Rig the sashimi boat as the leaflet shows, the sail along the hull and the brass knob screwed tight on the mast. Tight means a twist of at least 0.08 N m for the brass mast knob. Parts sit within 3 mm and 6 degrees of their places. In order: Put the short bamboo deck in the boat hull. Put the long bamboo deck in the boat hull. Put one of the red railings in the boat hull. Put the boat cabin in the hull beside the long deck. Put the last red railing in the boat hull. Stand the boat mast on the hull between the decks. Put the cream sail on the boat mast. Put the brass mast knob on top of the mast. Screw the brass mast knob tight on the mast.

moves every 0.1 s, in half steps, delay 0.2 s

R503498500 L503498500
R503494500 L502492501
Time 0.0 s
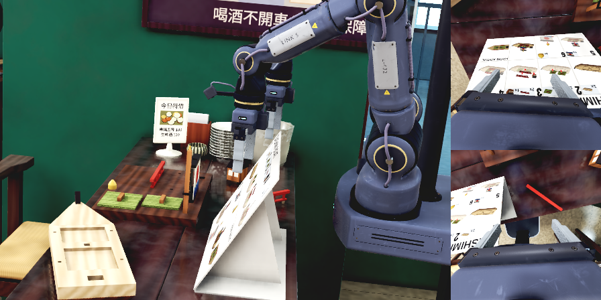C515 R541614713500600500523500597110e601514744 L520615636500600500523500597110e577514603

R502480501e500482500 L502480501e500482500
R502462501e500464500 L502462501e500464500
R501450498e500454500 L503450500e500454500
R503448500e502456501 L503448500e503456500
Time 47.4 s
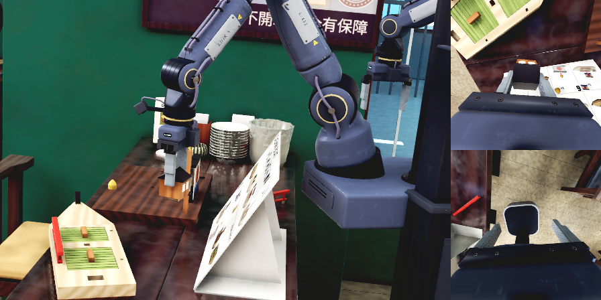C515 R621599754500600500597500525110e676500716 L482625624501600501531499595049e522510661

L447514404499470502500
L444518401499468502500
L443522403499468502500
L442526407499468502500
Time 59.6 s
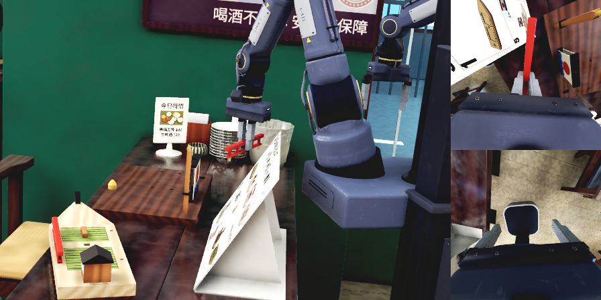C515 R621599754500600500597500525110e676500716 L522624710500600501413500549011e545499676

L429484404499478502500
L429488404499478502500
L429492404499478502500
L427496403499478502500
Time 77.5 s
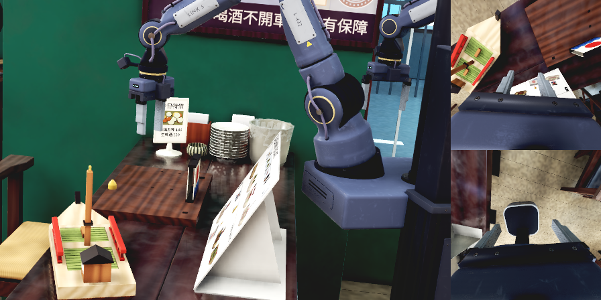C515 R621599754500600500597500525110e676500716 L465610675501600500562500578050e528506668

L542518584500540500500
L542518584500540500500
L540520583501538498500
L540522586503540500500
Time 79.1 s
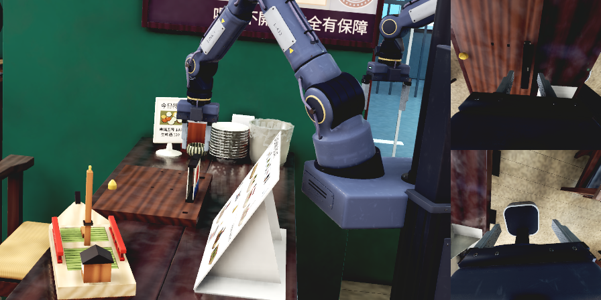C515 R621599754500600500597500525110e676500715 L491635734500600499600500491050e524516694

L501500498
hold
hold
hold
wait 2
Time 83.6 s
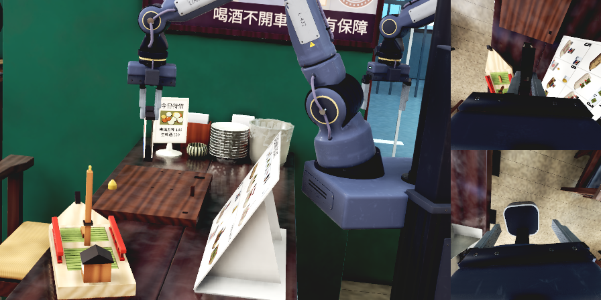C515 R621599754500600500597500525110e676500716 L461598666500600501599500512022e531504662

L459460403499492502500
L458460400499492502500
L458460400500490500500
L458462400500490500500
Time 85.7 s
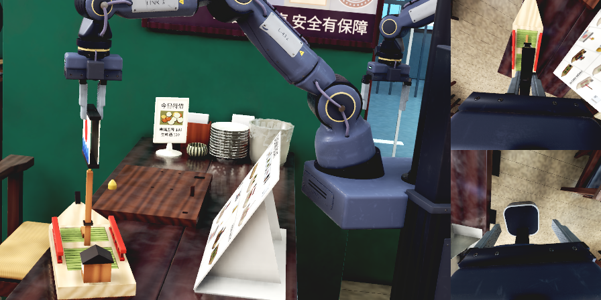C515 R621599754500600500597500525110e676500716 L438591614500600500596500528022e506525653

L503522500
L503524500
L501532498
L501540498
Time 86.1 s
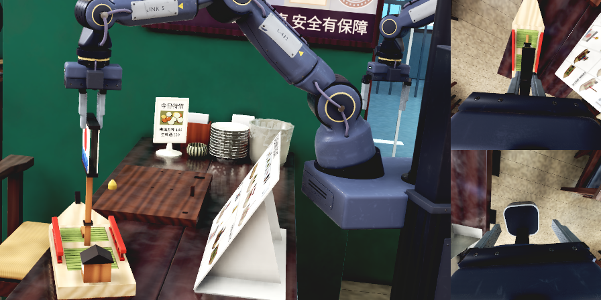C515 R621599754500600500597500525110e676500716 L438595614500600500596500527022e506525653

L503550500
L503558500e484520507
L503562500
L503560500
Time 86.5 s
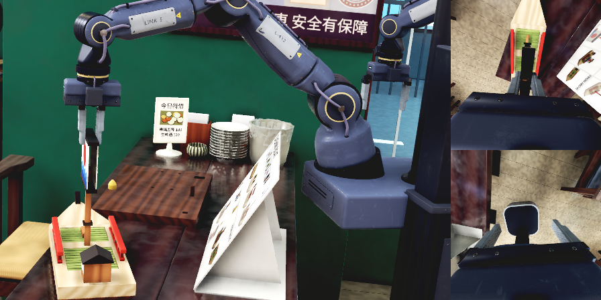C515 R621599754500600500597500525110e676500716 L438605614500600500596500527022e504527653

L504556498
L504552498
L501540498
L501528498
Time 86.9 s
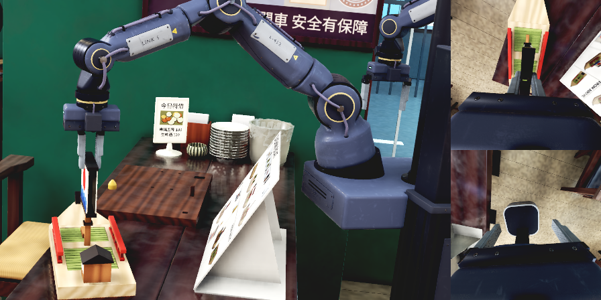C515 R621599754500600500597500525110e676500716 L438619614500600500596500527022e500532654

L503516500
L503508500500500500516
L503504500
hold
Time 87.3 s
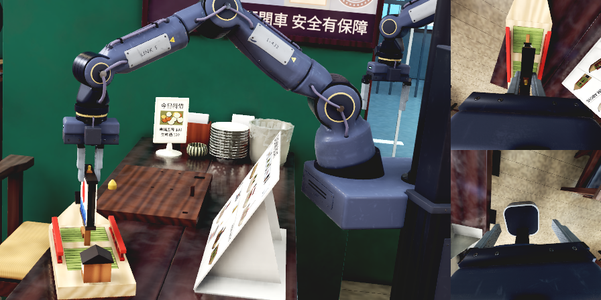C515 R621599754500600500597500525110e676500716 L438624614500600500596500527022e499534654

hold
hold
hold
hold
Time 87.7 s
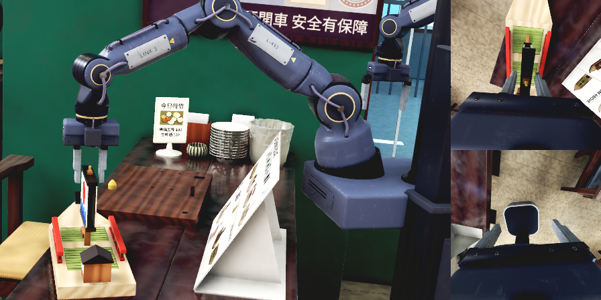C515 R621599754500600500597500525110e676500716 L438624614500600500596500527038e499535654

L501498498
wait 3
L503476500
L503452500
L502436501
L498442509502498501514
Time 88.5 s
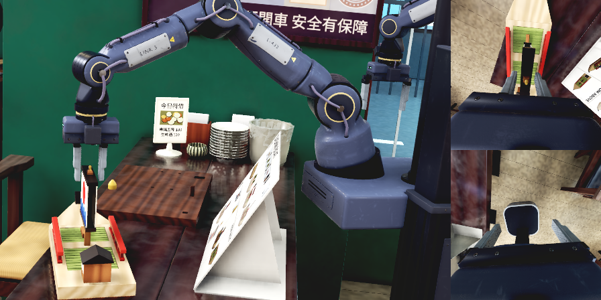C515 R621599754500600500597500525110e676500716 L438621614500600500596500527038e499534654

L490460531502488501500
L484482557500476500500
L481500578500468500500
L482510584500462500500
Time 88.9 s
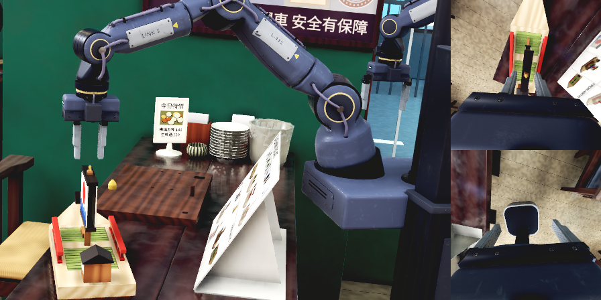C515 R621599754500600500597500525110e676500716 L437612619500600500594500533038e502530655

L485516587500460500500
L487520588501460498500
L489520585500460500500e493512549
L489522585500460500500e495514550
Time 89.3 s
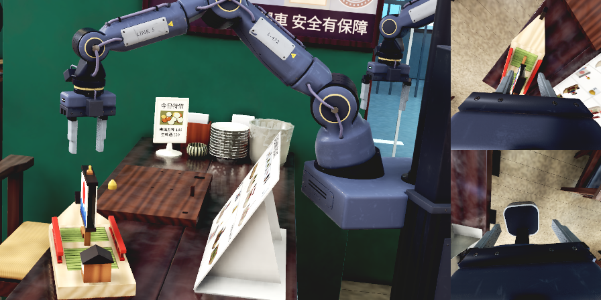C515 R621599754500600500597500525110e676500716 L432615639500600500580500560052e501530665

L492524587502460501500e497514547
L493524583502462501500
L496524586500460500500
L496524586500460500500
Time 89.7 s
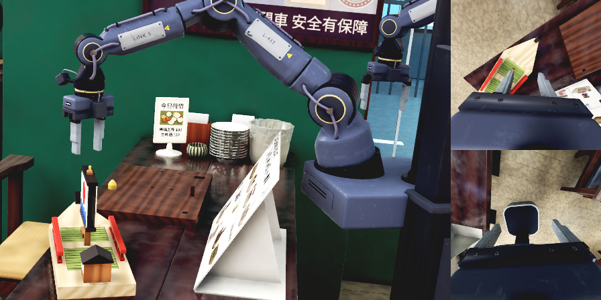C515 R621599754500600500597500525110e676500716 L430619654500600500563500578052e501532673

L499526585502460501500
L499526585502460501500
L500526584500460500500
L502526585500460500500
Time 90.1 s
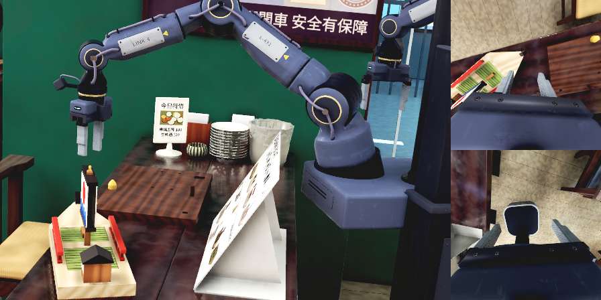C515 R621599754500600500597500525110e676500715 L429625673500600500538500593052e501536682

L503526583500462500500
L503526583502462501500
L506528583502460501500
L508530585500460500500
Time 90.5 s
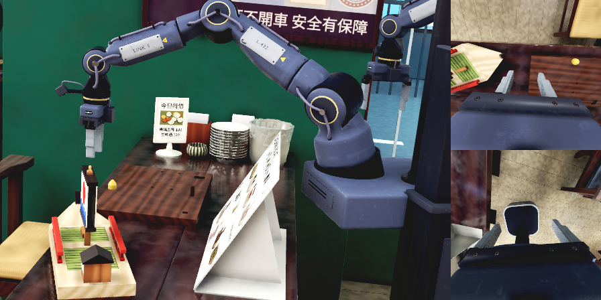C515 R621599754500600500597500525110e676500715 L429631690500600500510500599052e501541692

L509530583500462500500e506540546
L509530583502460501500e508540546
L510530581502460501500e508542540
L513532581500460500500e509548539
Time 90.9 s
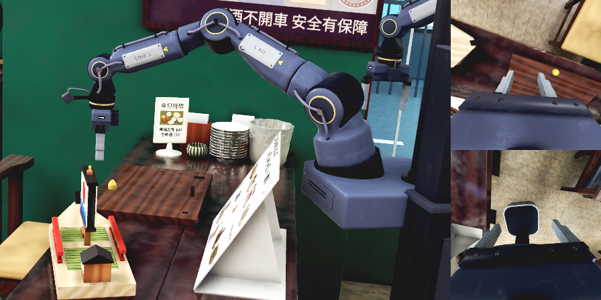C515 R621599754500600500597500525110e676500715 L430639711500600500478500598052e503550703

L517536579500462500500
L518538578502460501500
L518542569502462501500
L517542558502468501500
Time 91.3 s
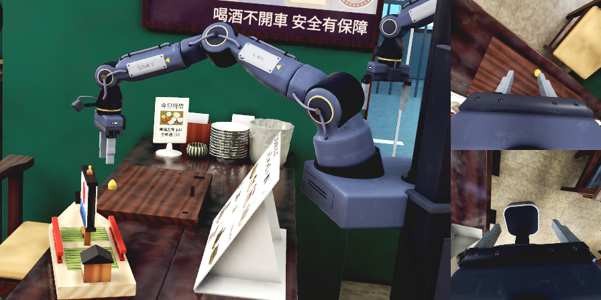C515 R621599754500600500597500525110e676500715 L432645726500600499454501589052e504558709

L512538536500480500500
L507530519
L503520505502498501500
L503510500
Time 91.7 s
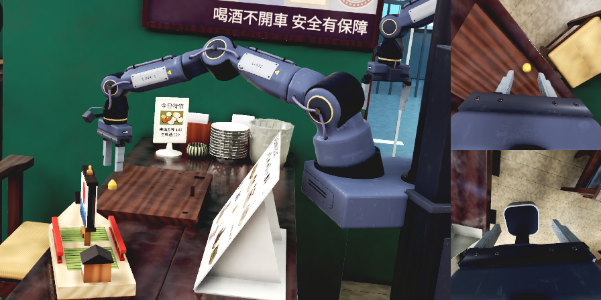C515 R621599754500600500597500525110e676500715 L435655736500600499438501578052e505568714

hold
L504500498
hold
hold
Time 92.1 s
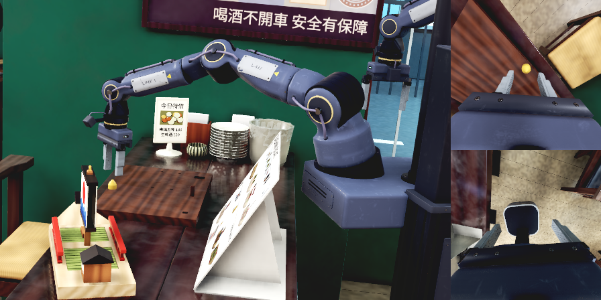C515 R621599754500600500597500525110e676500715 L435656737499600500438500578052e505569714

L501510498500498500500
L501524498498494499500
L503536500
L503536500
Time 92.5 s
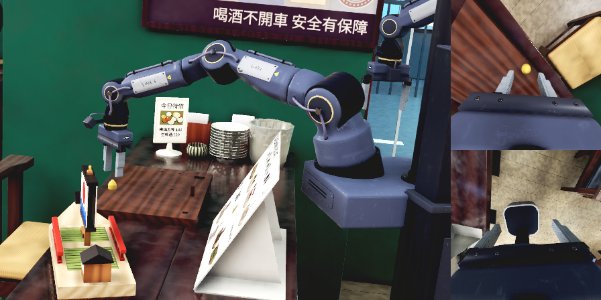C515 R621599754500600500597500525110e676500715 L435659737500600500436500577052e504571714

L503530500
L501522498503500500460
L502514501502500501460
L501508498500500500460
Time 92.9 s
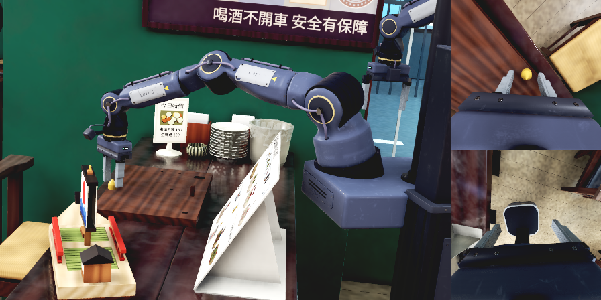C515 R621599754500600500597500525110e676500715 L435666737500600499436501577052e503576713

L504502498500500500460
L503498497500500500471
hold
hold
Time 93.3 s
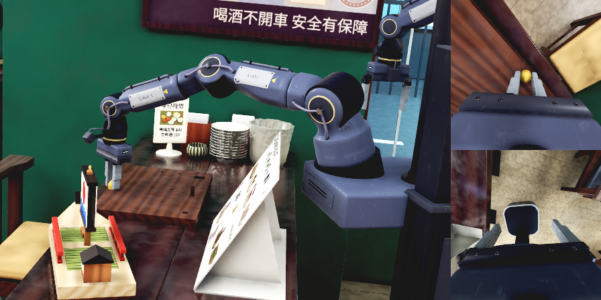C515 R621599754500600500597500525110e676500715 L435668737501600500436500577023e503578713

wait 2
L502476491500498500500
L503454481500492500500
L504438461502480501500
L505438441500468500500
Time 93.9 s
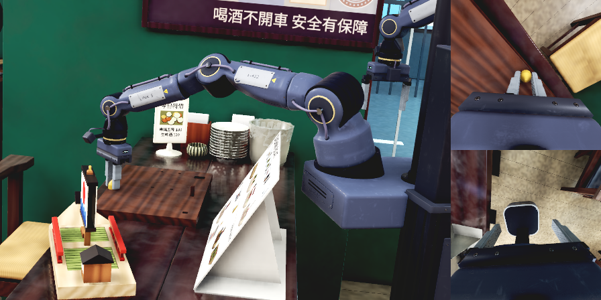C515 R621599754500600500597500525110e676500715 L435665736501600500435501576023e504573713

L504442430500462500500
L503446424500460500500
L503448422500460500500e509448489
L504448423498460499500
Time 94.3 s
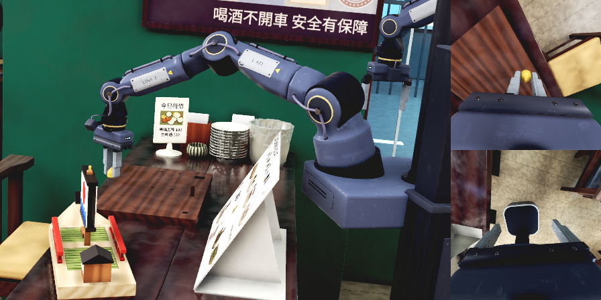C515 R621599754500600500597500525110e676500715 L435654726500600500422500562023e505562712

L504450423498460499500
L504452420500460500500
L504454417500458500500
L504454417499458502500
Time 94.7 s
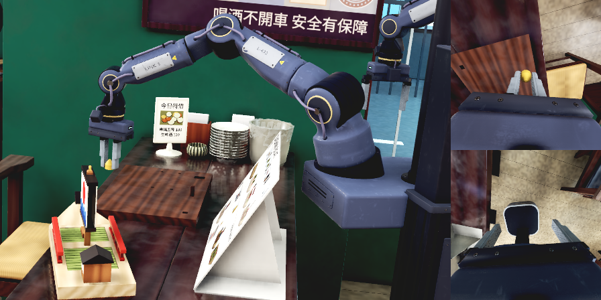C515 R621599754500600500597500525110e676500715 L436643708500600500406500534023e506549708

L503454419499460502500
L504452420500460500500
L506454419500460500500
L504456417498460499500
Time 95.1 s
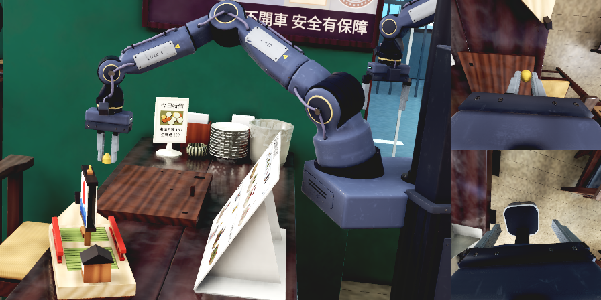C515 R621599754500600500597500525110e676500715 L436635693499600500400499508023e507543704

L503456419500460500500
L503454419500460500500e495486475
L506456419500460500500e494490476
L504458420500462500500
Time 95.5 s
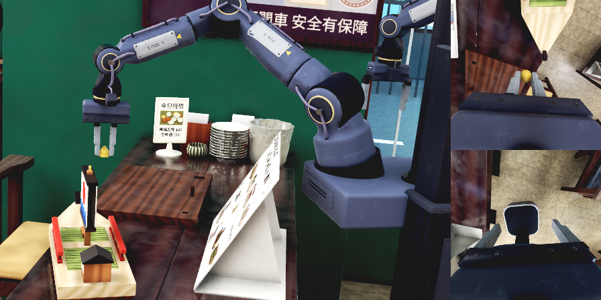C515 R621599754500600500597500525110e676500716 L437625675500600500403500475023e506536696

L506460419500462500500
L504458417500460500500
L506458419500460500500
L502458416500460500500
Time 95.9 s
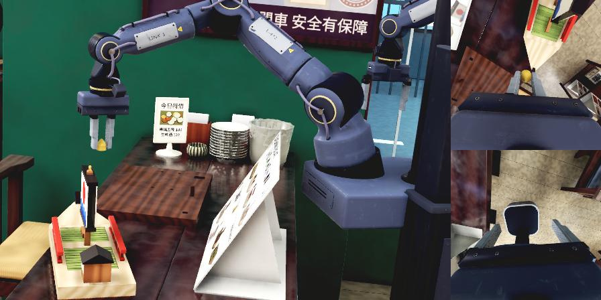C515 R621599754500600500597500525110e676500716 L437618660500600500412500452023e505535692

L504460417500460500500
L505460416500460500500
L504462417499460502500
L502464416499460502500
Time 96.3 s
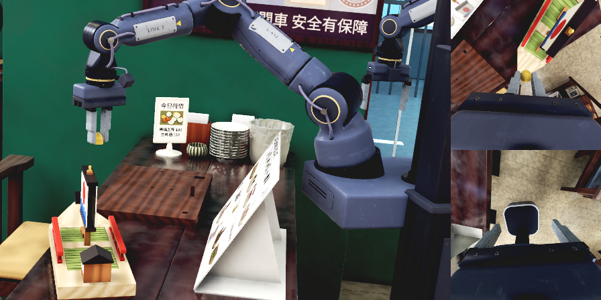C515 R621599754500600500597500525110e676500716 L438609643500600500430500429023e502534684

L504468414500460500500e479518454
L505474413500462500500e478522448
L504494430502472501500e482522456
L504512449502482501500
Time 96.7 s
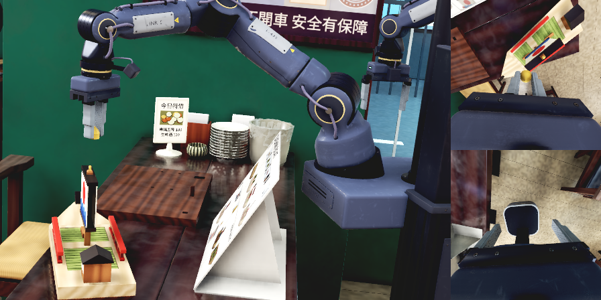C515 R621599754500600500597500525110e676500716 L438602625500600500454500411023e499536674

L503526474500492500500
L503528490
L503522497
L503512500
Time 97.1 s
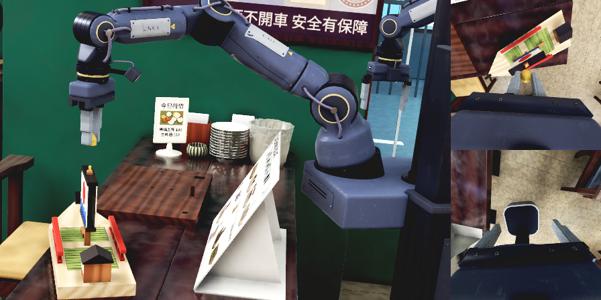C515 R621599754500600500597500525110e676500716 L438604614500600500467500405023e496540667

L503506500
hold
hold
hold
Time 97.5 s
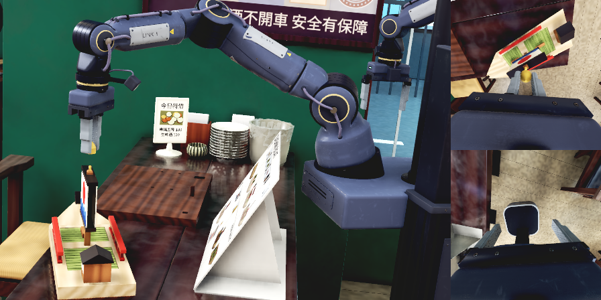C515 R621599754500600500597500525110e676500716 L438608614500600500467500405023e495541668

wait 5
L503500497
L503504497
L503508500
L503510500
L503510500
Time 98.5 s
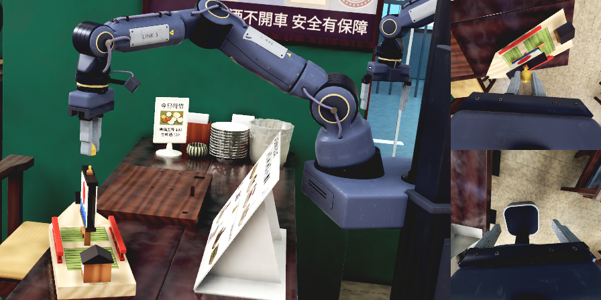C515 R621599754500600500597500525110e676500716 L438609614500600500467500405023e495541668

L501508498
L501508498
L501508498
L504508498
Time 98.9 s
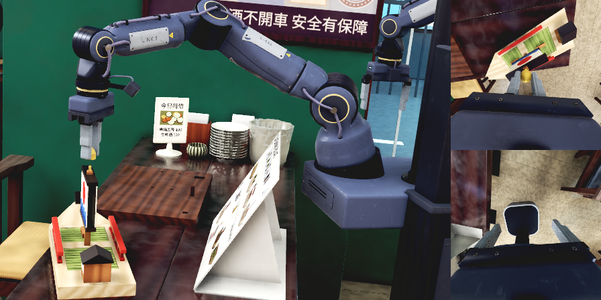C515 R621599754500600500597500525110e676500716 L438611614500600500467500406023e495542668

L504508498
L503510500
L501510498
L501508498
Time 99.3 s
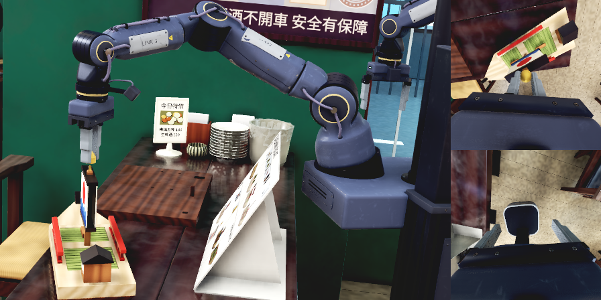C515 R621599754500600500597500525110e676500716 L438613614500600500467500406023e494543668

L501508498
L503508500
L504508498
L503506500
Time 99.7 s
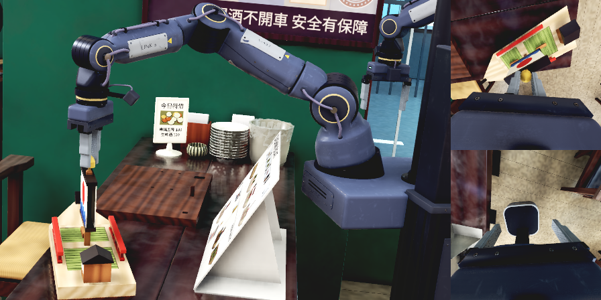C515 R621599754500600500597500525110e676500716 L438615614500600500467500406023e494544668

hold
L501498498
hold
hold
L503498500
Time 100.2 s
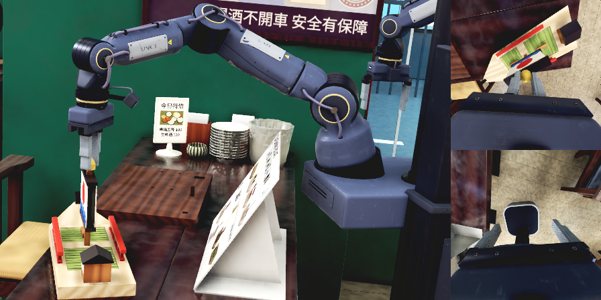C515 R621599754500600500597500525110e676500716 L438616614500600500467500406023e494544668

hold
hold
hold
L501498498500544500500
